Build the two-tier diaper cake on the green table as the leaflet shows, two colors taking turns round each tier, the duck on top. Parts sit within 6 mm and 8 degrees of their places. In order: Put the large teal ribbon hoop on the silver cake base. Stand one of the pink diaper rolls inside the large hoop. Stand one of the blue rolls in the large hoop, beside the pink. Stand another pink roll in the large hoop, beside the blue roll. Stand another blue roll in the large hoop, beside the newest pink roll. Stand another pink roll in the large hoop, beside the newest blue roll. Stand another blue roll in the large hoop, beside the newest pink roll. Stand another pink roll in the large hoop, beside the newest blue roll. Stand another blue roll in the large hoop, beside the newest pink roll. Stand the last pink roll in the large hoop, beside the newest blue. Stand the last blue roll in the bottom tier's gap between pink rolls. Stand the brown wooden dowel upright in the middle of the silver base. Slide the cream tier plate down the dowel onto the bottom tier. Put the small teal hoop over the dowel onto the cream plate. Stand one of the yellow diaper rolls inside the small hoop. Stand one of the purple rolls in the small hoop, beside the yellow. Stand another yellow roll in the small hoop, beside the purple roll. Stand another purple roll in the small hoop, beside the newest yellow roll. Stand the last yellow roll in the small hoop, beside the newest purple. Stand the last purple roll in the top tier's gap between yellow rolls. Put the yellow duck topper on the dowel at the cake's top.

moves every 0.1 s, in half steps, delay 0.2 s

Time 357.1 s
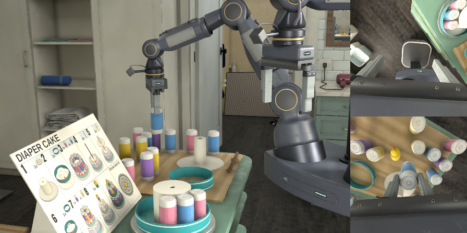C514 R478596656500600500475500597040e550508642 L557557490500600500450500586110e635499499

R503496386
R504498387
R505496389
R503496390498498501500
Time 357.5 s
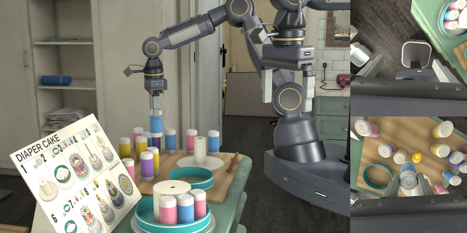C514 R478595632500600501475499597040e551507637 L557557490500600500450500586110e635499499

R503498390
R504498387
R504498387
R503498390
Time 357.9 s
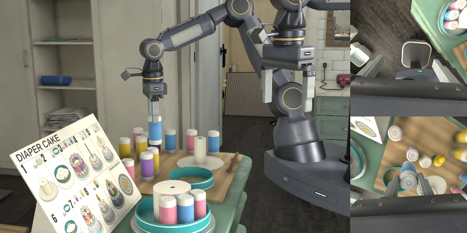C514 R478594608500600500475500597040e547507632 L557557490500600500450500586110e635499499

R504498387
R503496390e463516459
R504496387
R504498387
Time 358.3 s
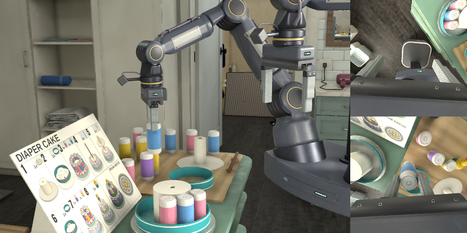C514 R479594584500600500475500597040e540510623 L557557490500600500450500586110e635499499

R505498389
R503498390
R503498390500498500500
R502500388
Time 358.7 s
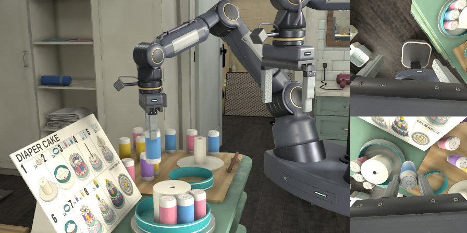C514 R479594559500600500474500597040e533514610 L557557490500600500450500586110e635498499

R503500390
R505504394
R505508409
R503514436
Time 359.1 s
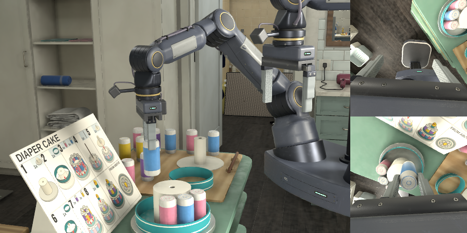C514 R480594535500600501474499596040e528522592 L557557490500600500450500586110e635498499

R502516458
R501510482498500501500
hold
hold
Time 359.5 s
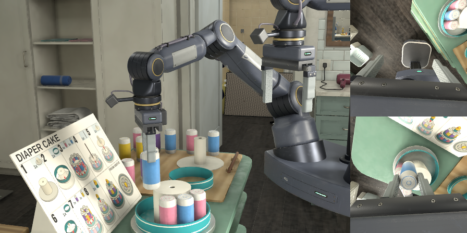C514 R480597522500600501474499596040e527528584 L557557490500600500450500586110e635498499

hold
hold
R501516502
R501534502
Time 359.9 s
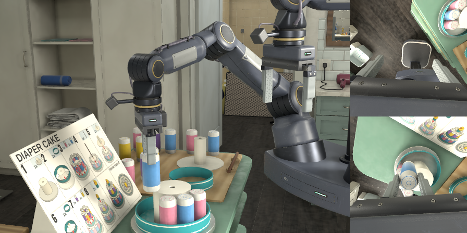C514 R480597522500600500474500596040e527527584 L557557490500600500450500586110e635498499

R501552502
R503560501
R503564501e482526499
R501560502
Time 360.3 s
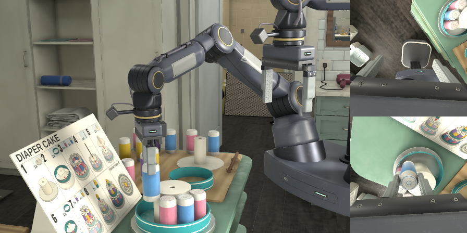C514 R480608522500600500474500596040e525530583 L557557490500600500450500586110e635498499

R501558502
R501552502
R503542501
R503530501
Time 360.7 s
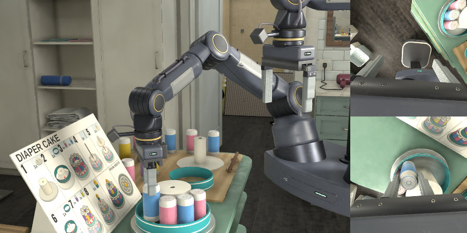C514 R480621522500600500474500596040e522535582 L557557490500600500450500586110e635499499

R503514501
hold
R501498502
hold
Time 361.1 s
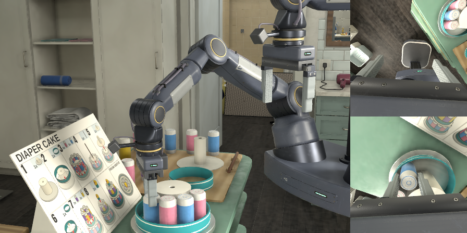C514 R480625522500600500474500596040e521537582 L557557490500600500450500586110e635499499

R501498502500500500510
R503498501500500500507
hold
hold
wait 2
